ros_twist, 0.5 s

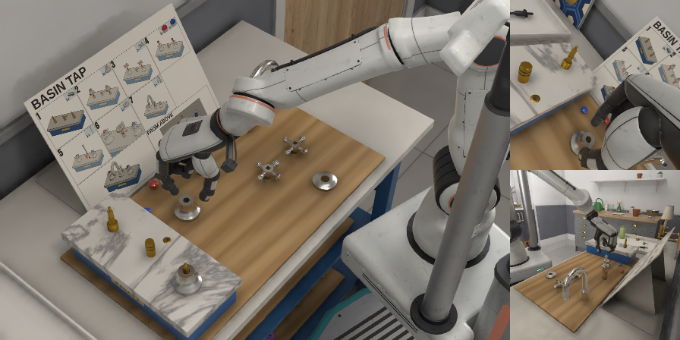R 407 412 104, -2 -1 -100, 77 64 -2, 24, tips 21 35 176, 22 98 178, 9 62 105, -14 58 94, -30 56 84. Camera -523 920 1352, 54 -39 -75, -58 -82 1

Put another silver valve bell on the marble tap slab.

twist: {linear: {x: 0.021, y: -0.014, z: -0.038}, angular: {x: 0.00, y: 0.00, z: 0.13}}
gripper: {position: 0.023}
thumb: {thumb_x: 0.000, thumb_y: 0.000, thumb_z: 0.000}
index: {index_x: 0.000, index_y: 0.000, index_z: 0.000}
middle: {middle_x: 0.000, middle_y: 0.000, middle_z: 0.000}
ring: {ring_x: 0.000, ring_y: 0.000, ring_z: 0.000}
little: {little_x: 0.000, little_y: 0.000, little_z: 0.000}
